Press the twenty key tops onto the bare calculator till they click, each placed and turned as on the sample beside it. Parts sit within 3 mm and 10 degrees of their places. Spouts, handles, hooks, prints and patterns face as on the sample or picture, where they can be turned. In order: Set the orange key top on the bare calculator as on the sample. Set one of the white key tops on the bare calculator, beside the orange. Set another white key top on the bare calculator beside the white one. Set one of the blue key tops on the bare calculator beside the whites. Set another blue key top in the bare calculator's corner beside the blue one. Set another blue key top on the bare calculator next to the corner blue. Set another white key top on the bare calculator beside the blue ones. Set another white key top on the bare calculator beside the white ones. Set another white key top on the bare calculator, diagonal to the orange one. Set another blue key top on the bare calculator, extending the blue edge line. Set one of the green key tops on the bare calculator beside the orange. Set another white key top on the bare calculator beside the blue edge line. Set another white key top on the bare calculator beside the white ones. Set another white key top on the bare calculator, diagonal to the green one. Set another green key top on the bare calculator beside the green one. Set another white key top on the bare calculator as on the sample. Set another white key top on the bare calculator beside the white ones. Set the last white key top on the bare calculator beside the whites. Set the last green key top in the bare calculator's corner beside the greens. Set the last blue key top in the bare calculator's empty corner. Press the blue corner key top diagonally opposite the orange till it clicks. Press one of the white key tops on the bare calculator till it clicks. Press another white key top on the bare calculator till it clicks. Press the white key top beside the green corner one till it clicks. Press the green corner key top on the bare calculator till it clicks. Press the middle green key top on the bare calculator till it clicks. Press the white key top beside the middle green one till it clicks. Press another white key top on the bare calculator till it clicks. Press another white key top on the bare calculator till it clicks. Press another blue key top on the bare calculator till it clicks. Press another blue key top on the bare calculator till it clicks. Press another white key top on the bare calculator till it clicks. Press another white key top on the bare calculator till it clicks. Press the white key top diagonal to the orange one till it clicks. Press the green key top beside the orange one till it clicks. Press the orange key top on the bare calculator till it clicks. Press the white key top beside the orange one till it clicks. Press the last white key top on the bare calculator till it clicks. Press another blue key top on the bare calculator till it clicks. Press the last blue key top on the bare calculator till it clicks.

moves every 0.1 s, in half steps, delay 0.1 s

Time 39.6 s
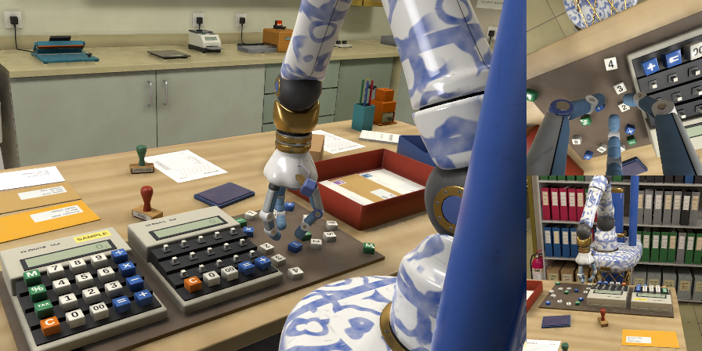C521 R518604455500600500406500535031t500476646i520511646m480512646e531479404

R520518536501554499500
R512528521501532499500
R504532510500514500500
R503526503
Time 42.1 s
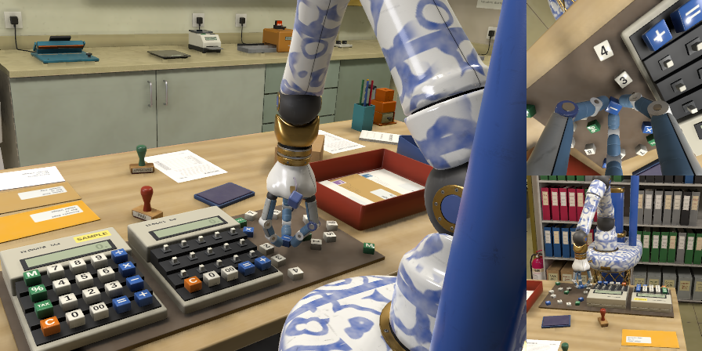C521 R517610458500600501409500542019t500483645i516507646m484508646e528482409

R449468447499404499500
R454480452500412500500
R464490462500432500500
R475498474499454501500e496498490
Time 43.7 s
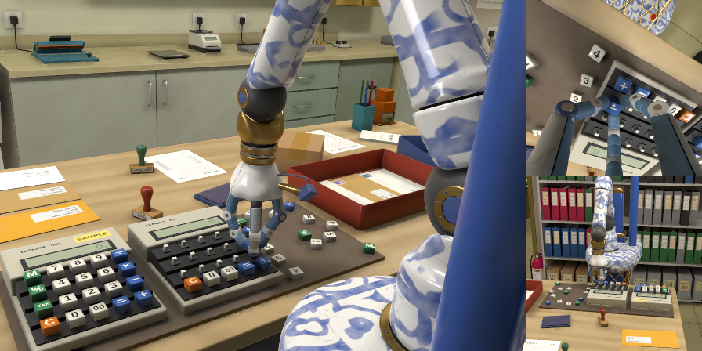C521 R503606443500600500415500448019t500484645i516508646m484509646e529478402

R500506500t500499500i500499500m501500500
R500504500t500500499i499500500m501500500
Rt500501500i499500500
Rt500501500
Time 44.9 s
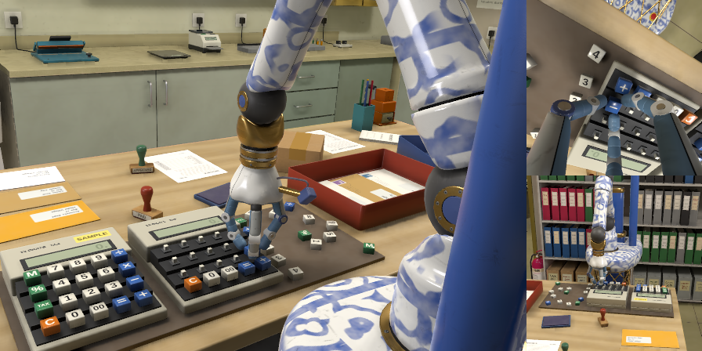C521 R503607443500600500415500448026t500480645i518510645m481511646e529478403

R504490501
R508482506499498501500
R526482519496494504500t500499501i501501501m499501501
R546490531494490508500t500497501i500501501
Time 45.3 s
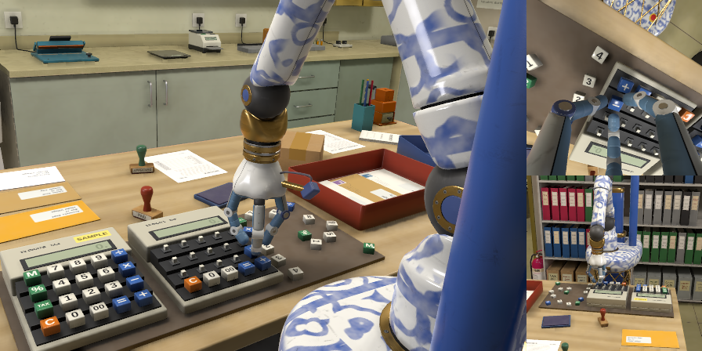C521 R504605444499600499415499447027t500480645i521511646m481510646e531477402

R549512534494490508500t500497501
R542532529494492506500t500497501
R522534517496496504500m500501500
R508524506
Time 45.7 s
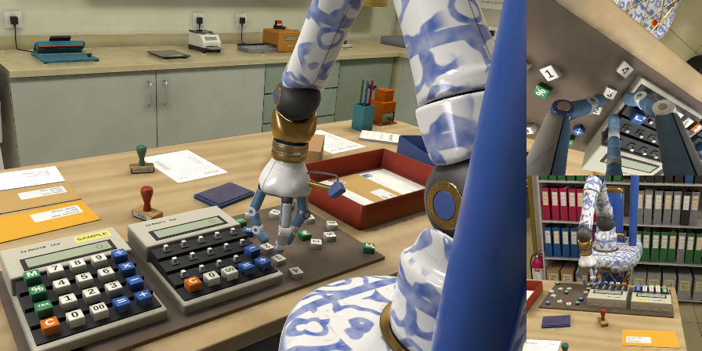C521 R514609450494600494419492442031t500477646i521512647m480511647e538479410

R503512500
hold
hold
hold
R500510497507500493500
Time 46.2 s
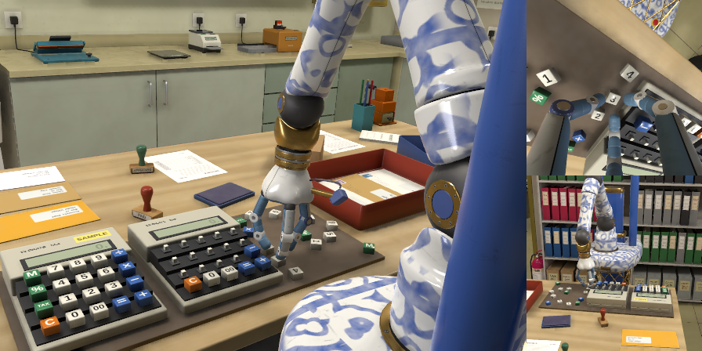C521 R514611450493600494419491442031t500476647i521512647m480512647e538481413

R501520496512500486500
R500520497509500489500
R500516500t500503500i497499500m503498500
R500512500t500505500i496498500m505497500
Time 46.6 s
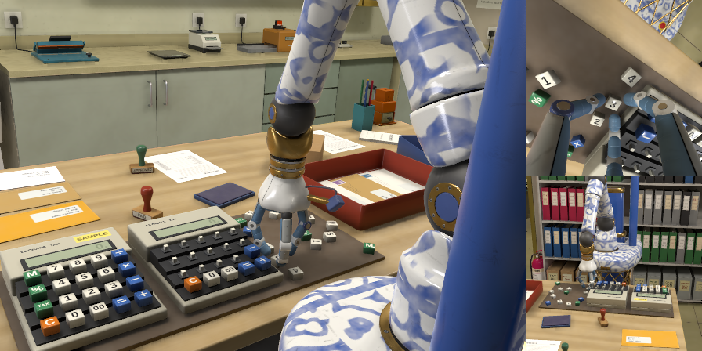C521 R515614450500600500419500441031t500476647i521512647m480512647e533482412

R500508500t500505500i496498500
R500504500t500505500i496498500m504497500
Rt500501499i498499499m502498499
Rt500503498i494497497m506496497
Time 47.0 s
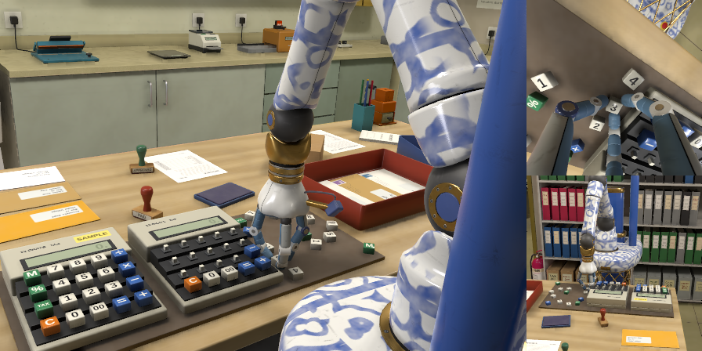C521 R515616450500600500419500441022t500482647i518510647m483510647e532483413

Rt500506497i490494495m511494495
R500498500t500507497i489494495m511495494
R497482497500512500500i490495495
R494464497500528500500
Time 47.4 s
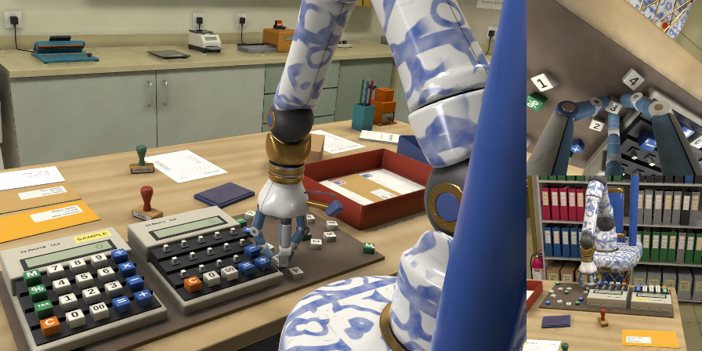C521 R515616450500600500419500441019t500483646i517508646m485508646e532483413

R490448493500552500500
R485442490500574500500
R482456490500588500500i490498496
R480476488499596501500i490499496m511496495e477494464
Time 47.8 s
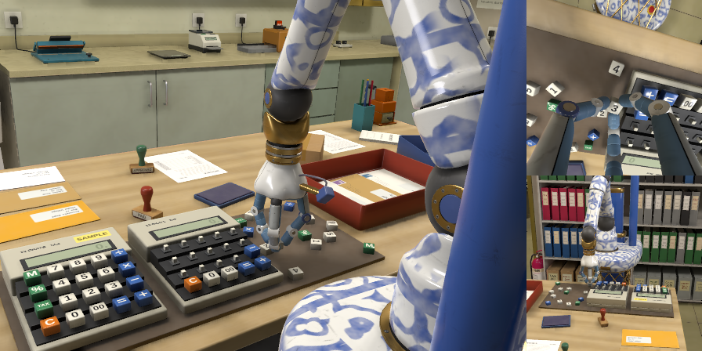C521 R513606448500600500403500476017t500485645i516507645m484508646e532478404

R480490488499600501500
R479496487499600499500
R480500488499600499500i489499496
R480500488500600500500m512496495
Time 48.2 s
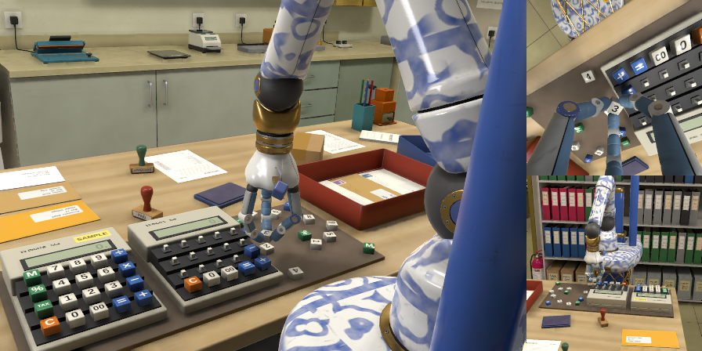C521 R508602446500600500412500548017t500485645i516507645m484508646e526477397

R480500488499600501500t500503499
R482500487499600501500i489499496
R480500488500600500500e464510471
R479500487500600500500i489500496m513496494
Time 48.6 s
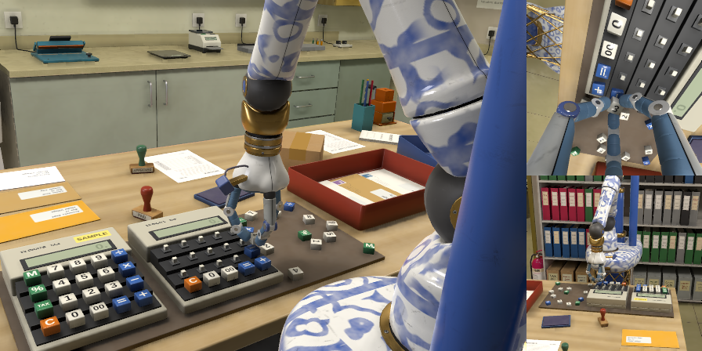C521 R504602443500600500471500596017t500486645i516507645m484508646e520478392

R479500487500602500500
R482500490500602500500t500502499
R483500488500596500500
R483500488499590501500
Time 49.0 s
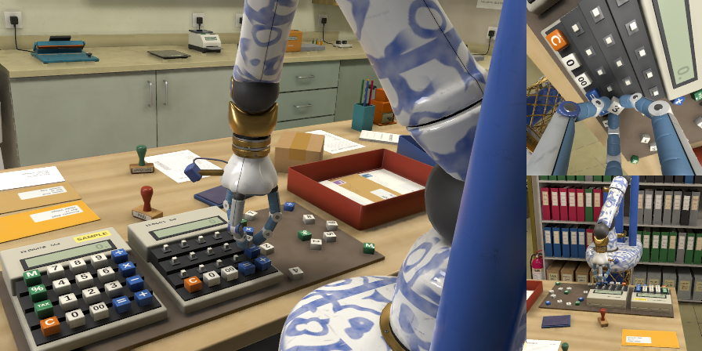C521 R499602441500600500546500589017t500486645i516508645m484508646e512481386

R486500491499572501500
R489500494500550500500m513497494e478512480
R494506497500526500500
R500510497500508500500t500501499
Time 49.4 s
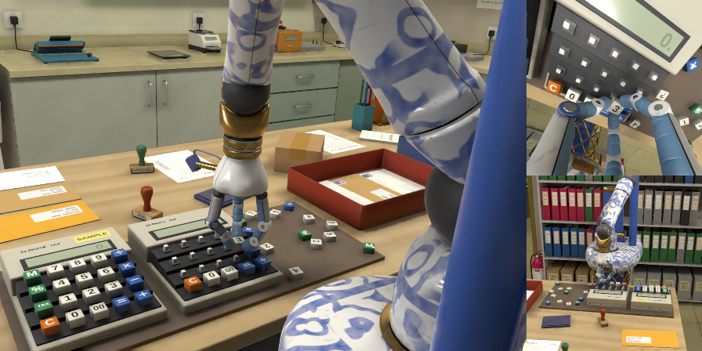C521 R496602439500600500586500552017t500486645i516508645m484508646e507484381

R503508500m513497494
hold
R500498500500500500500
R500498500t500501500i488499495
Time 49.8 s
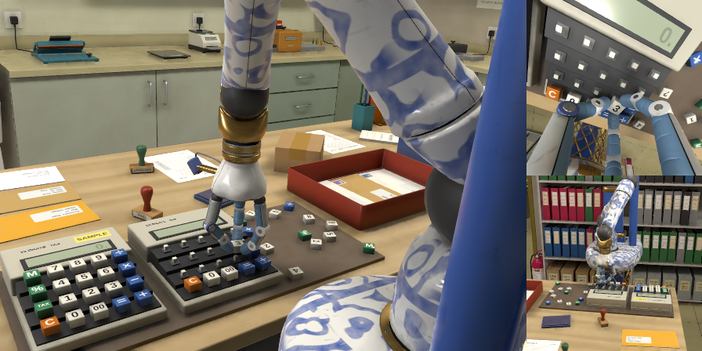C521 R496604438500600500588500548017t500486644i516509646m485508646e506484381

R500500500500498500500
R499498499500490500500
R499494499500482497500m513498495
R500496497500474497500
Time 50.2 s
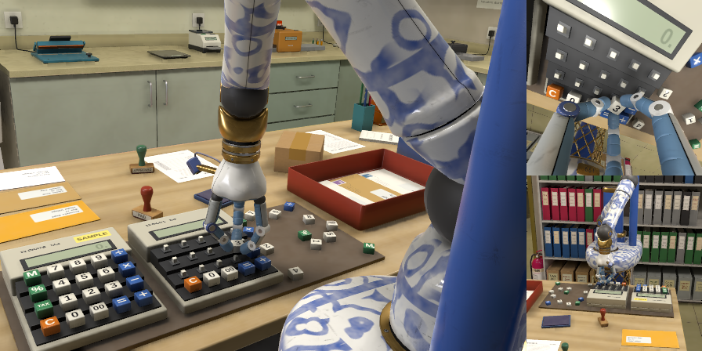C521 R496604438500600500586500551017t500485645i516509646m485508646e506484381

R499500496501470499500
R500502497501480499500t500504498i490495495m510495495
R501504499
R500504500
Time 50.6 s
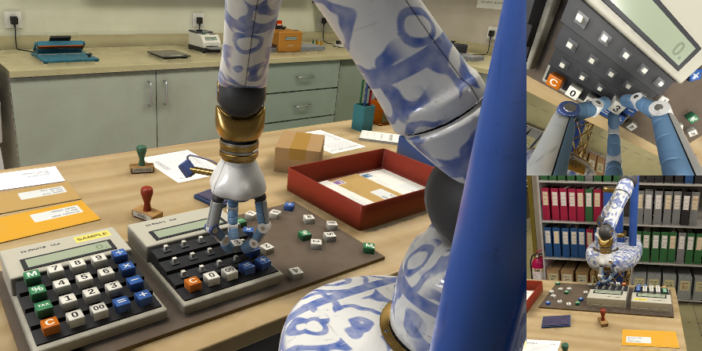C521 R496603438502600501576498566017t500486644i517508646m485508646e507483381

Rt500503499i489498496
Rt500500499i492501498m507498497
Rt500500499
R500500500t500501500
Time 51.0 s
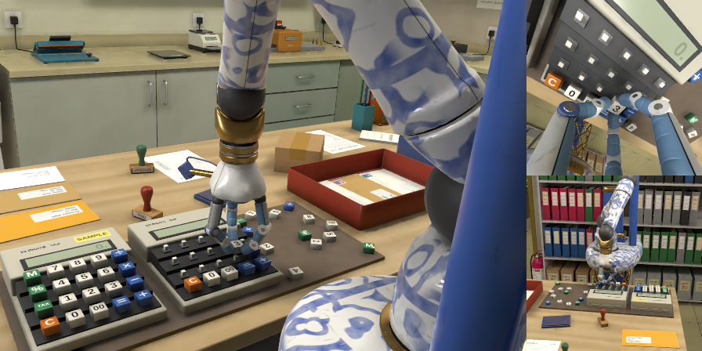C521 R496604438502600501575498566017t500486644i517507646m485507646e507484381

R500506500499498496500t500501500
R499510501500496492500
R497512500
R499512499i494500498m506498498
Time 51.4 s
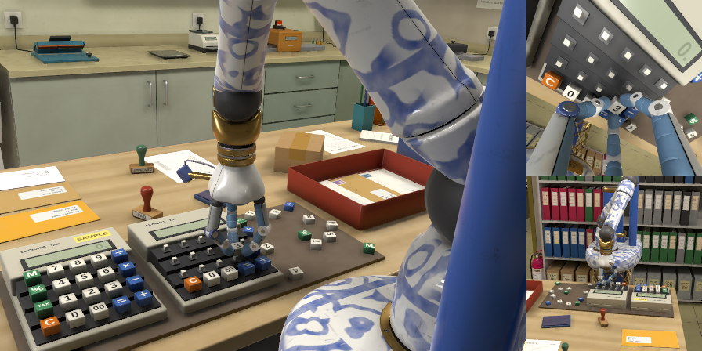C521 R496605438505600501574496567018t500485644i517508646m484508646e505485381

R501510501i498500499m502499499
R501506501t500499500i501500500m499500500
R500504500
Rm501500500
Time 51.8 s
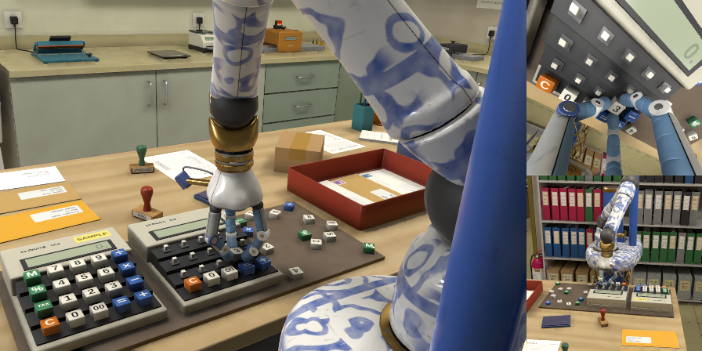C521 R496607438506600501574495567019t500485644i518508646m483508646e503487382

Ri500501500
hold
hold
Rm500499500
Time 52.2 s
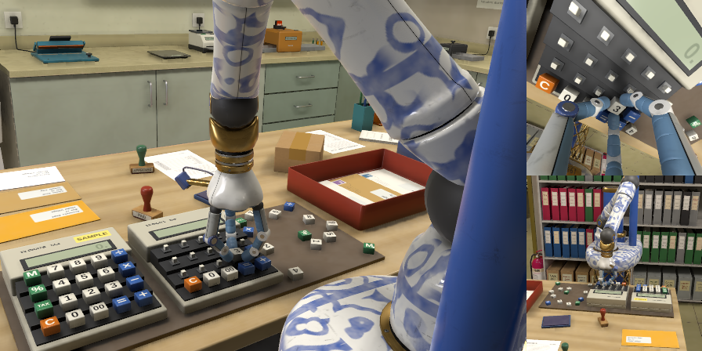C521 R496608438505600501574495567020t500485644i518507646m483509646e503487382

R500500500t500496500i504503500m497501499
R500498500i504504500m496501499
Ri505504501
Ri504503501
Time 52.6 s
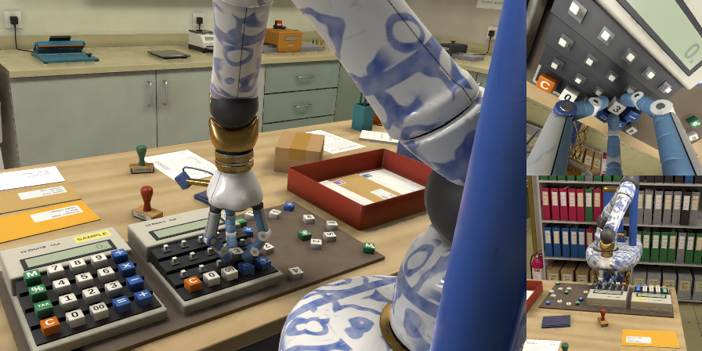C521 R496607438506600501574495567024t500482645i519509645m482509645e503486381

R500498500i504502501m499501501
R500496500
R500490500m500500501
R500484503500498500500i502500501
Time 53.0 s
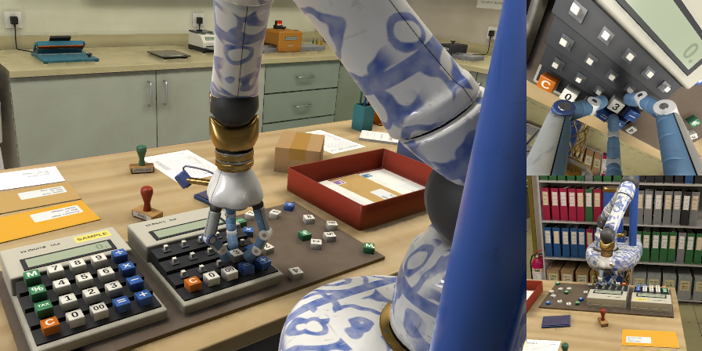C521 R496607438505600501574495567028t500481644i522512646m480510646e504486381

R505476511500490500500t500499501i499499500m500501500
R512472521499478501500t500497501i498499500
R525478540497460503500t500497502
R537490559497442503500t500497501i498500500m499501501
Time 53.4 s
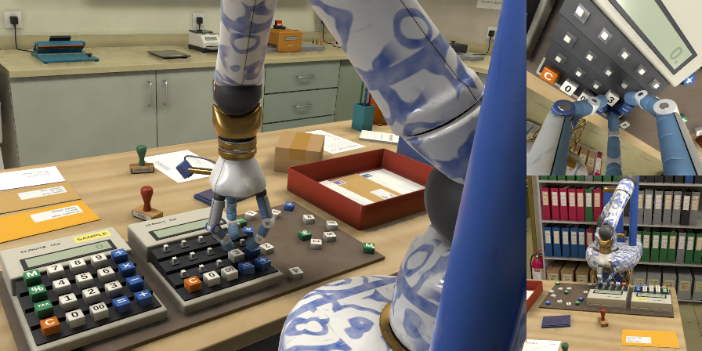C521 R497602440505600501568496573030t500480645i523512647m480511646e507484382

R544510572499432504500
R545528573499430504500
R536538560499442504500
R525538540500460503500e506524552
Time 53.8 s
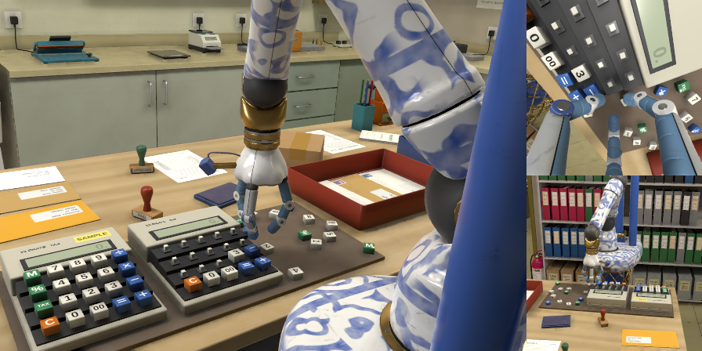C521 R506604455502600500526499597032t500477646i521512647m479512647e513484397

R512528519501480501500e499518528
R504518507501494501500e498510513
hold
hold
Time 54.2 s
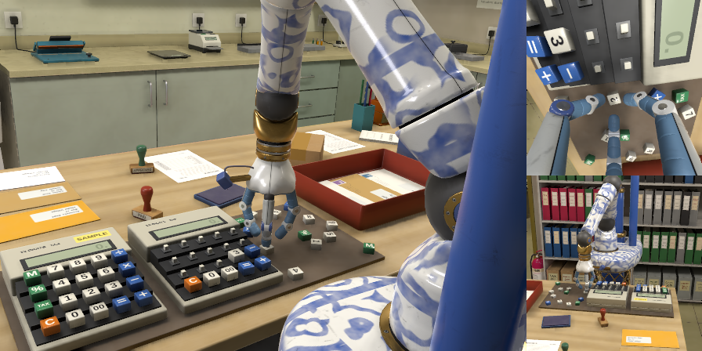C521 R509611460500600500507500600032t500477646i521512647m479512647e514488405

R501500499500500500500
hold
R500502500
R500508500
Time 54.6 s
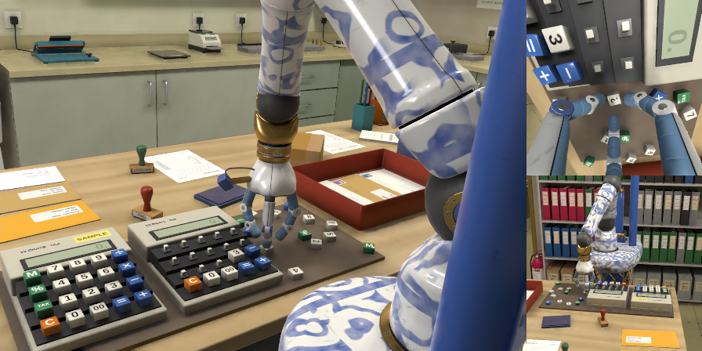C521 R510611460500600500507500600032t500477646i521512647m479512647e514488405

R501516501500502500500
R501520501
R499518501t500502500i498499500m503499500
R500512500t500504500i496498500m505498500
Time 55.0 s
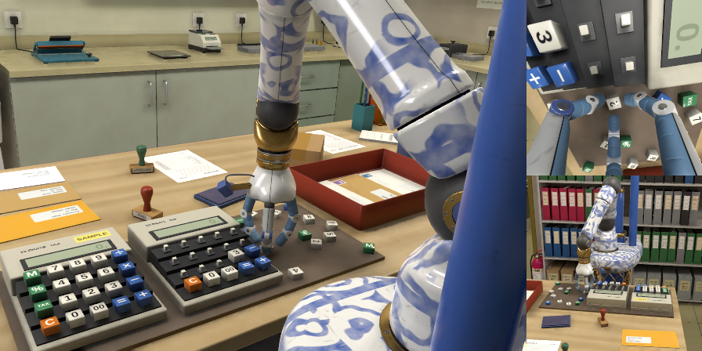C521 R510615460500600500508500600031t500477646i521512647m479512647e513490407

R500508500i496498500m505497500
R500504500t500504500i496498500m505497499
Rt500502500i498499500m502499499
Rt500502499i496498498m505497498
Rt500505497i492495495m509495495
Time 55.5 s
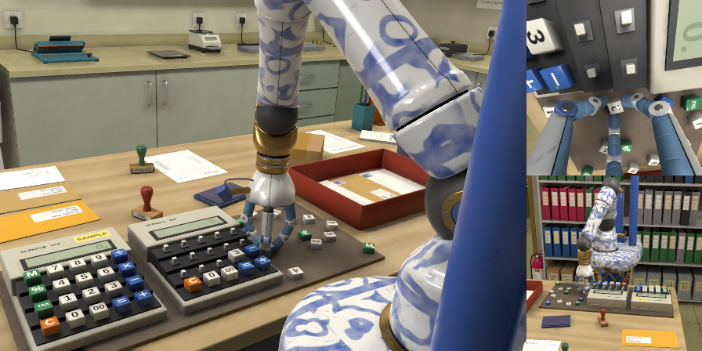C521 R509616460500600500508500600023t500481647i517510647m484510647e513491408

R500498500t500507497i490495495m510494495
R500482500500498500500i492495496
R500464497500492500500t500507497m508495496
R495448491500474500500
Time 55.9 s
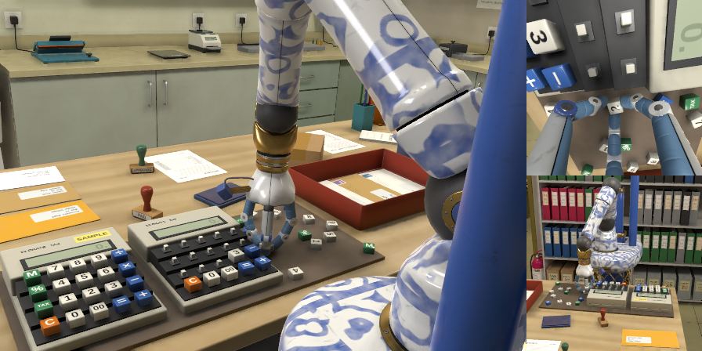C521 R509614460500600500507500600020t500481646i515509646m485509646e513490407

R488442484500452500500
R483454477500428500500
R481474471500412500500t500507497i491495496m509494496
R478490471500404500500
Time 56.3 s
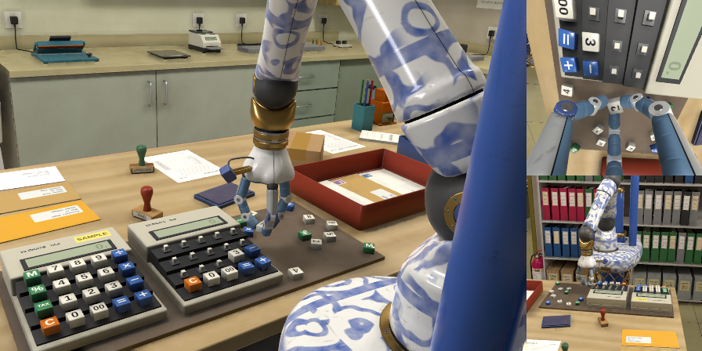C521 R507604457500600500472500596020t500481646i516509646m485509646e519483401

R478496471500402500500
R477500470500400500500i492494496m509494495e511490495
R478500468500400500500
R477500470500402500500
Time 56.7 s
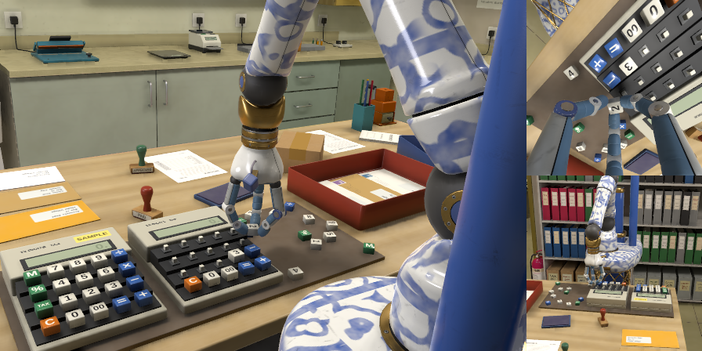C521 R502602451500600500414500551020t500481646i515509646m485509646e523480400

R478500471500402500500
R478498468500400500500
R478498468500400500500
R478500471500400500500
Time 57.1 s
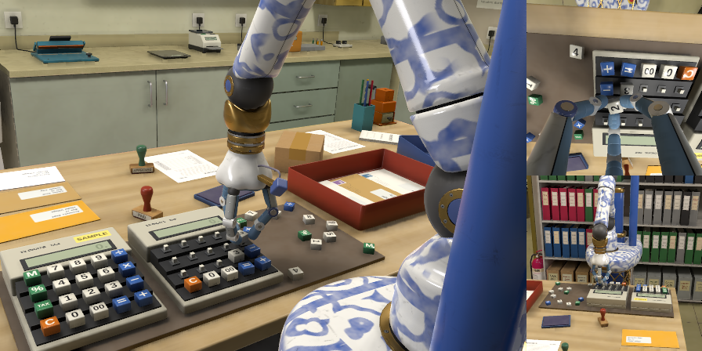C521 R497602444500600500403500477020t500481646i516508646m485509646e526478399

R478500471500402500500
R479500470501406501500
R481500471500412503500
R485498478499432501500t500508496m508494496e501498499
